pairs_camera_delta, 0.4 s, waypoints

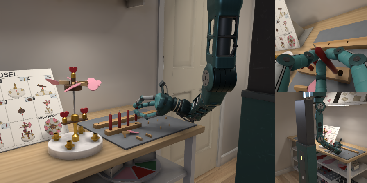R -3 71 1042, -92 17 34, 34 75 56, 12, tips 0 -12 151, 15 9 153, -11 7 151. Base. Camera 1162, 0 -98 -18

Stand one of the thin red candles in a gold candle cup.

position x=-19 y=-3 z=-74 rotation rx=+1.9 ry=-14.8 rz=-2.5 grip=-12 thumb thumb_x=+0 thumb_y=+6 thumb_z=-3 index index_x=-13 index_y=-7 index_z=-7 middle middle_x=+7 middle_y=-2 middle_z=-3 | base forward=+0 left=+0 turn_left=+0.0
